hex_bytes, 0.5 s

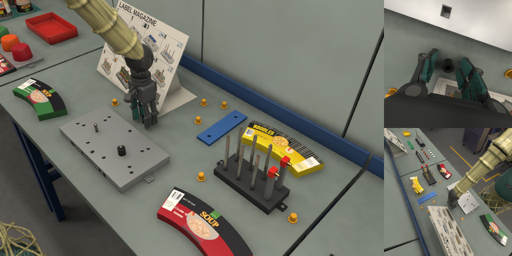R -158 761 933, -1 100 0, -70 0 72, 52. Base. Camera 784, 0 65 76, 100 -1 0

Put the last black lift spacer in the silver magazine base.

7E4804803800800800E4D800800800
